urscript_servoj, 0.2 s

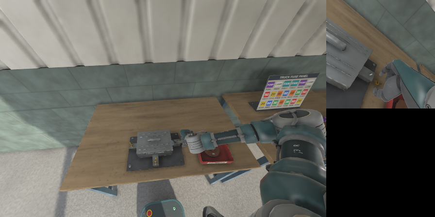R joints 76 57 -123 121 12 -61 105, 433 -183 912, 0 -1 -100, 100 -8 0, 24, tips 15 20 124, 15 74 125, 6 43 74, -10 40 66, -21 39 59. Torso joints 847. Base. Head -8 47. Camera 132 -16 1568, 68 -9 -73, -14 -99 0
servoj([1.3244, 0.9882, -2.1550, 2.1196, 0.2104, -1.0625, 1.8292])
rq_move(191)
set_thumb([0.015, 0.020, 0.124])
set_index([0.015, 0.074, 0.125])
set_middle([0.006, 0.043, 0.074])
set_ring([-0.010, 0.040, 0.066])
set_little([-0.021, 0.039, 0.059])
set_torso([0.847])
set_base([0.000, 0.000, 0.0000])
set_head([-0.1408, 0.8189])

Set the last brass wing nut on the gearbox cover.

servoj([1.2643, 1.0207, -2.1401, 1.9747, 0.1429, -0.8587, 1.7529])
set_middle([0.006, 0.044, 0.074])
set_ring([-0.010, 0.041, 0.065])
